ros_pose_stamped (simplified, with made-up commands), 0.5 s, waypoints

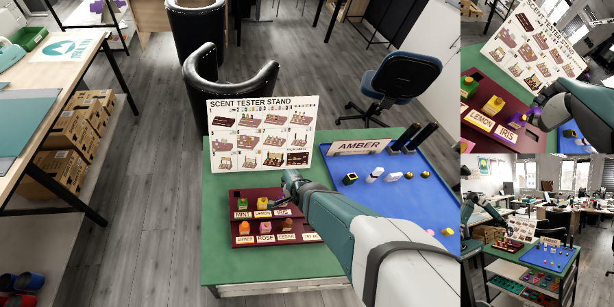R 140 561 147, 5 4 -100, 11 99 4, 11, tips 16 33 124, 21 58 125, 5 59 126. Base. Head 87 53. Camera -56 247 776, 3 61 -80, 100 -5 0
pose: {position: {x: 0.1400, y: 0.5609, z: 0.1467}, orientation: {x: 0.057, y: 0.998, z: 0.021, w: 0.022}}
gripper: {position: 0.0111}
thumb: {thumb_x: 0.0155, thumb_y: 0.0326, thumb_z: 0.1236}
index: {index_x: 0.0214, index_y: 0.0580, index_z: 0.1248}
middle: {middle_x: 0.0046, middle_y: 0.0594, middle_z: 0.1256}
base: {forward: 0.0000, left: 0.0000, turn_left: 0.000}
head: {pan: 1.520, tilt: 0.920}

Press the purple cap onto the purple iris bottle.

pose: {position: {x: 0.1380, y: 0.5610, z: 0.1287}, orientation: {x: 0.053, y: 0.998, z: 0.024, w: 0.025}}
gripper: {position: 0.0000}
thumb: {thumb_x: 0.0155, thumb_y: 0.0516, thumb_z: 0.1167}
index: {index_x: 0.0204, index_y: 0.0470, index_z: 0.1208}
middle: {middle_x: 0.0046, middle_y: 0.0500, middle_z: 0.1211}
base: {forward: -0.0003, left: 0.0000, turn_left: -0.001}
